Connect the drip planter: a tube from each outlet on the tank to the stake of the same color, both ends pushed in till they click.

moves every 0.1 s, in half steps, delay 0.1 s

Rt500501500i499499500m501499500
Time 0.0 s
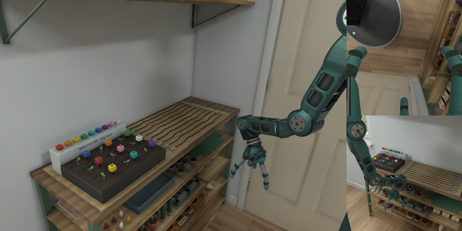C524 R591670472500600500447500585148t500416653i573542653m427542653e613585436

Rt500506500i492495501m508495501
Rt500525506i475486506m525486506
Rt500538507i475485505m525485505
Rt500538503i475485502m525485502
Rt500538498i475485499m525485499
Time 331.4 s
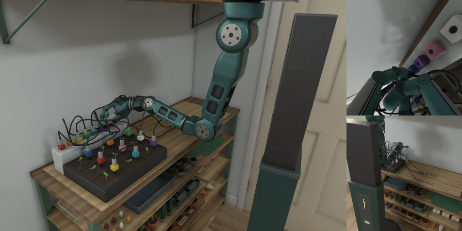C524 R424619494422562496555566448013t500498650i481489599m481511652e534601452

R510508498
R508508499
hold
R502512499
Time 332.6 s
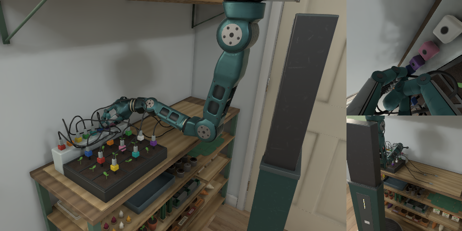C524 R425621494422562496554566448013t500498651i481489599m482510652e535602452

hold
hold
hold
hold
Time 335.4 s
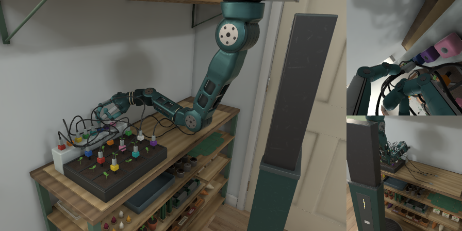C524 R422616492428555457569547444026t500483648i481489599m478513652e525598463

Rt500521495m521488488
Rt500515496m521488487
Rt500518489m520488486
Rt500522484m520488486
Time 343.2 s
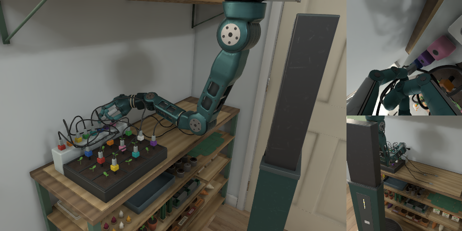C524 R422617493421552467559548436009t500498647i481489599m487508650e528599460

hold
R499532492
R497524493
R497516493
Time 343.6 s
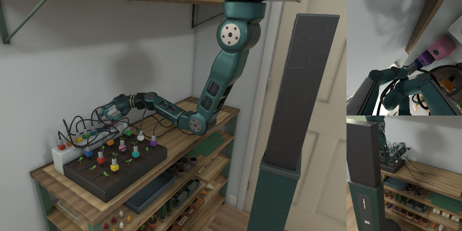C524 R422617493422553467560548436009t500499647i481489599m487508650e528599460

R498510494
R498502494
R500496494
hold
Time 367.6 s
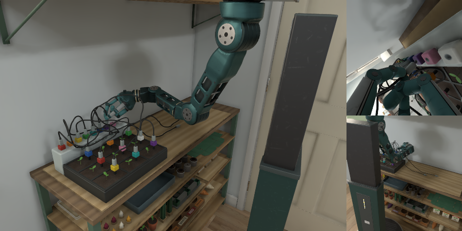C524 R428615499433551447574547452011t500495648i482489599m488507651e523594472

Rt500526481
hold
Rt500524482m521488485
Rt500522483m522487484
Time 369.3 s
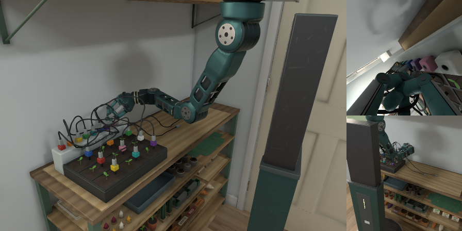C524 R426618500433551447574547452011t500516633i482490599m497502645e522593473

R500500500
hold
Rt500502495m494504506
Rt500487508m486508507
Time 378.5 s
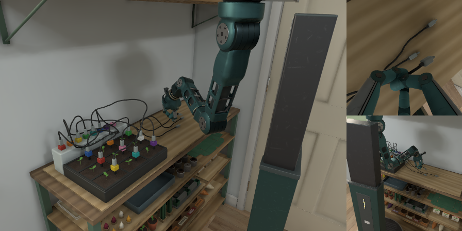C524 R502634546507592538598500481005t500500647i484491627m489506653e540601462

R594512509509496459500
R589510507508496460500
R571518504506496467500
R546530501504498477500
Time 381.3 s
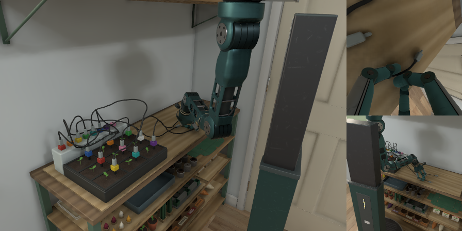C524 R532649550543576549590460483017t500484653i489494632m482511652e544602456

hold
hold
hold
hold
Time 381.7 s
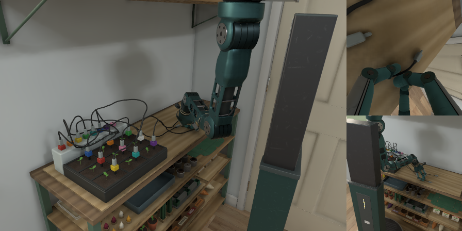C524 R532649550543576549590460483017t500484653i489494632m482511652e544602456

hold
R503496501501498502500
R513482512502492504500
R526470522503486507500
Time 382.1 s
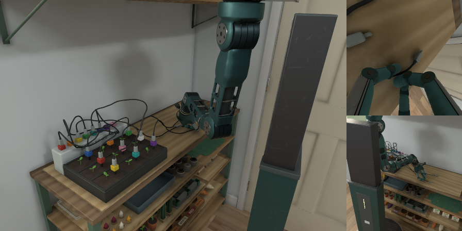C524 R532649550542576549590461483017t500484653i489494632m482511652e544602456

R537472532506482510500
R542486535506480510500
R529494523505486507500
hold
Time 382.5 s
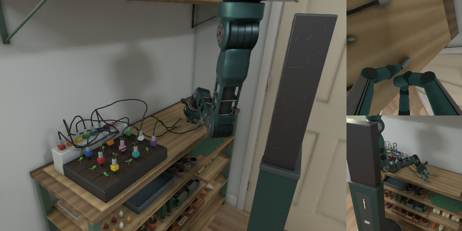C524 R538644556531577556594467493017t500484653i489494632m482511652e546602457

hold
hold
hold
R505506511494500491500
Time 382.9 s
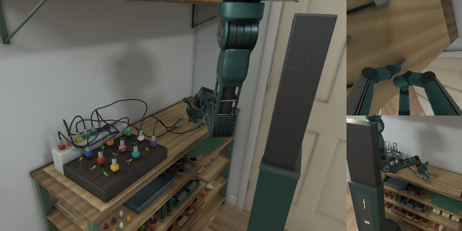C524 R539644557528577558595468495017t500484653i489494632m482511652e547602458

R508512520491500482500
R506518519492500486500
R502522510495500493500
R501524502
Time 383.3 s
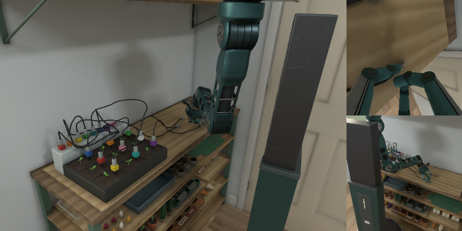C524 R541646560535576554592460497017t500484653i489494632m482511652e546601463

R499522498
R499514498
hold
hold
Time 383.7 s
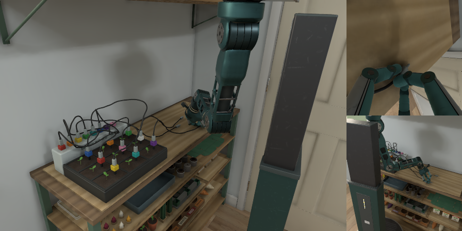C524 R541650560535576554591459497016t500485652i489494632m482511652e545601463

Ri493496487m516491495
R504504498499500498500t500500501i491495485m521488487
Rt500521492i493496486m521488486
Ri497498488m520488485
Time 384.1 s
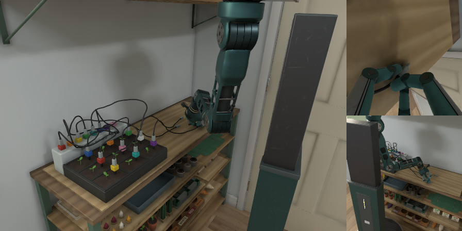C524 R541650560536576554591459497015t500485652i484491622m488507650e545601463

Ri499499490
Rt500518491i500500491
Ri500500491m522487484
Ri501500491
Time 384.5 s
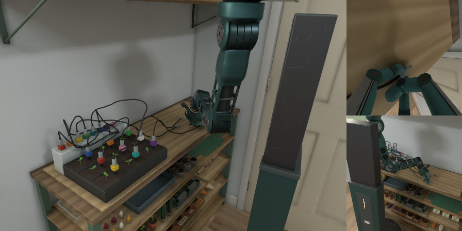C524 R541650560536576554591459497016t500489653i481489609m487508650e545601463

Ri501500493
hold
hold
R488476492507500506500
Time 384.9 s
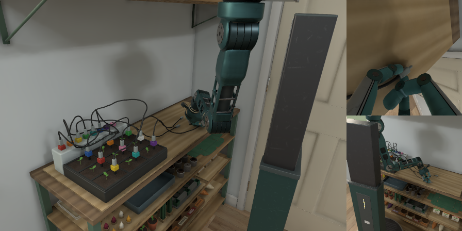C524 R541650560536576554591459497016t500489654i481489600m487508650e545601463

R474448485513498512500
R461422479522498517500
R455410475525498520500
R450406473525498520500
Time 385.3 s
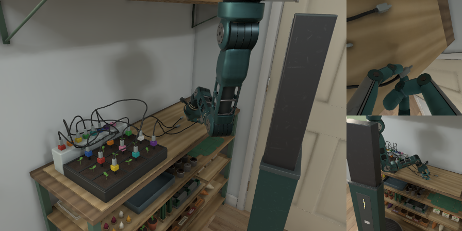C524 R536640558530573561594466495016t500488654i482489599m487508650e546602457

R447408472524496521500
R444412473521494524500
R441414472519492525500
R439416471517490526500
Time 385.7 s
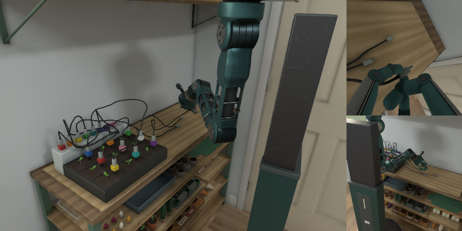C524 R524620552516566574598483493016t500488654i482489599m487507650e547603448

R435420468515488526500
R431424468512486525500
R428426467509486527500
R425430466507484527500
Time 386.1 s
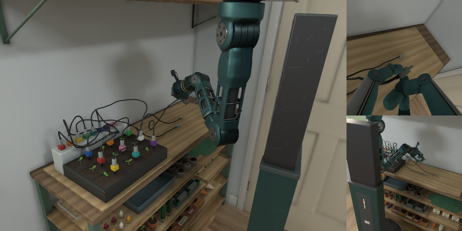C524 R510603545498559581600503501016t500488654i482489599m487507650e548603445

R421434465505482528500
R418440464501480530500
R418444462499478529500
R415448461494476528500
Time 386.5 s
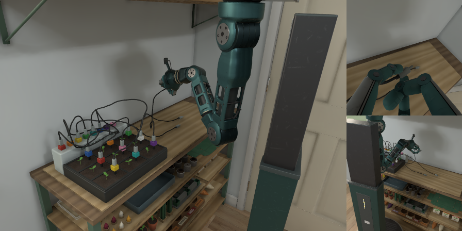C524 R492588538476553581596523513016t500488654i482489599m487507650e546603447

R412454460492476527500
R411462456486476525500
R408468455482474525500
R406474456478472524500
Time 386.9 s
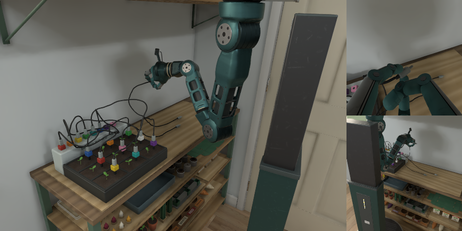C524 R473578528453551572586542527016t500488654i482489599m487507650e542602453

R406484454470472523500
R407494452464472519500
R409506451457472516500
R413524451448474510500
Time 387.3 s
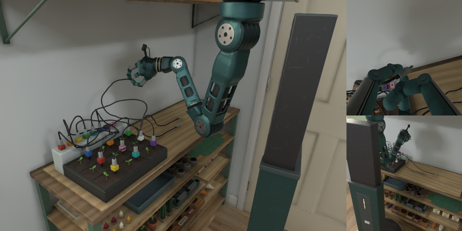C524 R452575517432555549572562531016t500488654i482489599m487507650e535600460

R419540455440476507500
R432554461434480503500
R448566467432484498500
R462576475432488493500
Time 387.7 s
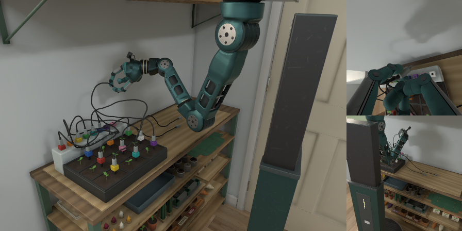C524 R435583507424564510565575513016t500488654i482489599m487507650e528598465

R473582481433494489500
R482586488434498486500
R489588494437502483500
R493576499448504484500
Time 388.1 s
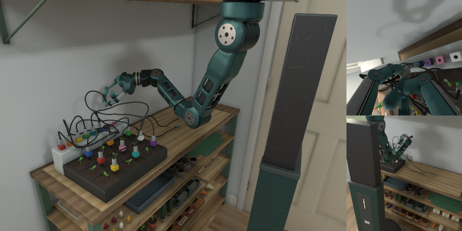C524 R428600501429565472571568480016t500488654i482489599m487507650e525596468

R497558499461502488500
R499530498480502493500
R500510500495502498500
hold
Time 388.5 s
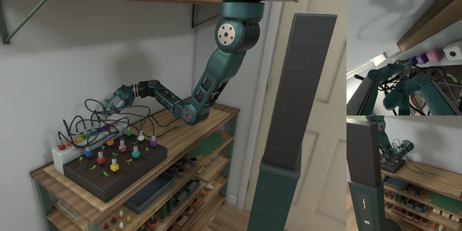C524 R428612500434560454575553461016t500488654i482489599m487507650e523595471

R502500499
R502502499
R500516500
R501528502499500503500
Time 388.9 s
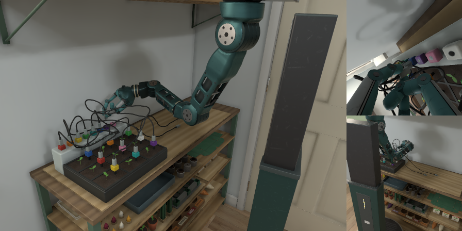C524 R428612500434560455575552460016t500488654i482489599m487507650e523595471

R503526501
R503520501
R500518500
R500520500
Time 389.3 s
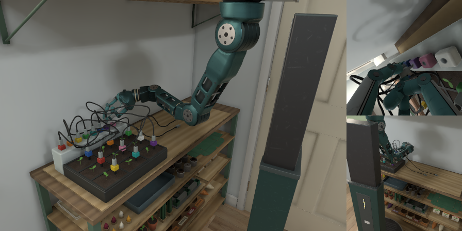C524 R428618500434559454575553460016t500488654i482489599m487507650e524595470

R500522500
R500528500
R499524498
R499520498
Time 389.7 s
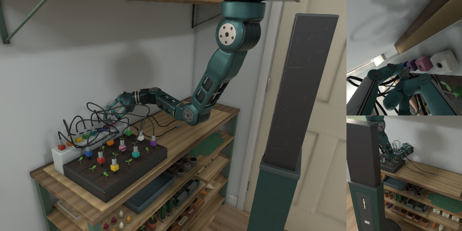C524 R428620500433558454574554460016t500488654i482489599m487507650e524595471

R499512498
R499504498
R497502499
hold
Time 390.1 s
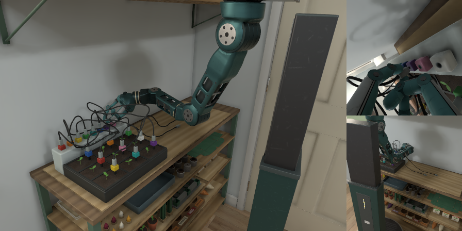C524 R428620500433559454574553460016t500488654i482489599m487507650e524595471

hold
hold
Rt500488499m490506500
Rt500482501m486508501
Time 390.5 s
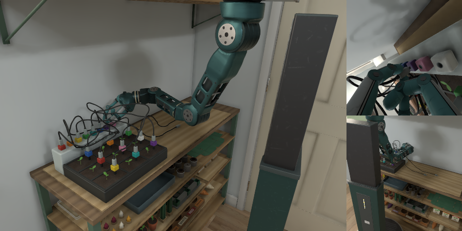C524 R428619500433559454574553460016t500488654i482489599m487507650e524595471

Rt500483500m485509502
R500500500t500488499m493504503
Rt500503497m503498502
Rt500510495m507496501
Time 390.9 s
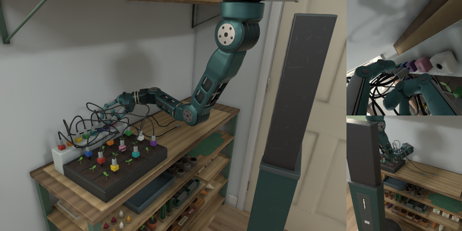C524 R428620500434559454575553460038t500470653i482489599m474515651e524595471

Rt500512496
Rt500508497
Rt500504498
hold
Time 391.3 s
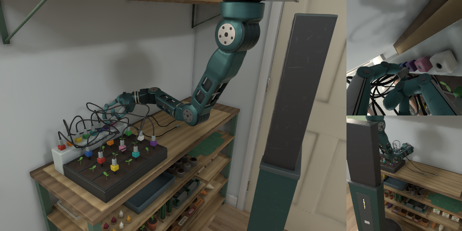C524 R428620500434559454575553460025t500482648i482489599m480511652e524595471

hold
hold
R499492498493500499500t500500501
R499484498486500497500
R499482498483500496500t500501498
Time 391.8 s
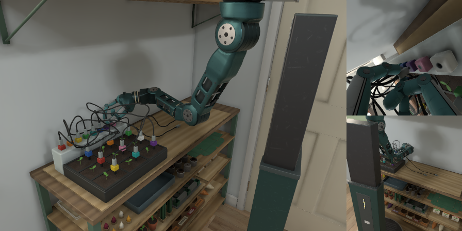C524 R428619500434559453575552459024t500483647i482489599m481511652e524595471

R499486498486500497500t500500499
R500492500490500497500
Rt500499501
hold
